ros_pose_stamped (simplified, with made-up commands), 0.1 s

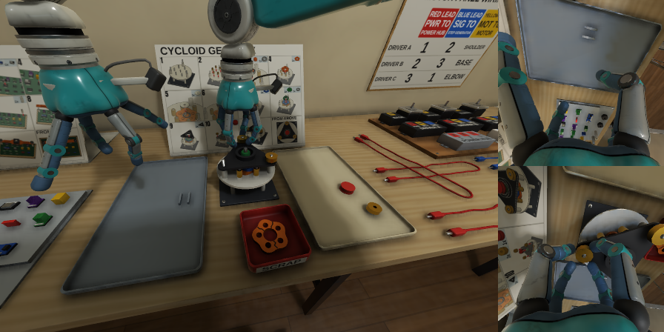R 515 -50 95, 2 1 -100, -83 56 -1, 31, tips 0 -21 123, 26 0 124, 0 24 124, -20 0 123. L 429 158 130, 0 1 -100, -57 -82 0, 62, tips 0 37 123, 96 0 108, 0 -38 123, -95 0 110. Base. Head -10 38. Camera 163 -12 286, 77 -14 -62, -18 -98 0
right_pose: {position: {x: 0.5151, y: -0.0503, z: 0.0950}, orientation: {x: -0.471, y: 0.882, z: 0.002, w: 0.012}}
right_gripper: {position: 0.0308}
right_thumb: {thumb_x: 0.0000, thumb_y: -0.0205, thumb_z: 0.1232}
right_index: {index_x: 0.0255, index_y: 0.0000, index_z: 0.1239}
right_middle: {middle_x: 0.0000, middle_y: 0.0237, middle_z: 0.1243}
right_ring: {ring_x: -0.0202, ring_y: 0.0000, ring_z: 0.1227}
left_pose: {position: {x: 0.4295, y: 0.1584, z: 0.1301}, orientation: {x: -0.954, y: 0.300, z: 0.001, w: 0.002}}
left_gripper: {position: 0.0617}
left_thumb: {thumb_x: 0.0000, thumb_y: 0.0371, thumb_z: 0.1230}
left_index: {index_x: 0.0961, index_y: 0.0000, index_z: 0.1082}
left_middle: {middle_x: 0.0000, middle_y: -0.0379, middle_z: 0.1229}
left_ring: {ring_x: -0.0949, ring_y: 0.0000, ring_z: 0.1098}
base: {forward: 0.0000, left: 0.0000, turn_left: 0.000}
head: {pan: -0.176, tilt: 0.664}

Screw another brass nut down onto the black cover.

right_pose: {position: {x: 0.5110, y: -0.0597, z: 0.0936}, orientation: {x: -0.684, y: 0.730, z: -0.002, w: 0.005}}
right_gripper: {position: 0.0259}
right_thumb: {thumb_x: 0.0000, thumb_y: -0.0201, thumb_z: 0.1233}
right_index: {index_x: 0.0195, index_y: 0.0000, index_z: 0.1229}
right_middle: {middle_x: 0.0000, middle_y: 0.0182, middle_z: 0.1219}
right_ring: {ring_x: -0.0200, ring_y: 0.0000, ring_z: 0.1227}
left_pose: {position: {x: 0.4282, y: 0.1561, z: 0.1312}, orientation: {x: -0.954, y: 0.300, z: 0.001, w: 0.004}}
left_gripper: {position: 0.0616}
left_thumb: {thumb_x: 0.0000, thumb_y: 0.0373, thumb_z: 0.1230}
left_index: {index_x: 0.0962, index_y: 0.0000, index_z: 0.1081}
left_middle: {middle_x: 0.0000, middle_y: -0.0375, middle_z: 0.1229}
left_ring: {ring_x: -0.0967, ring_y: 0.0000, ring_z: 0.1080}
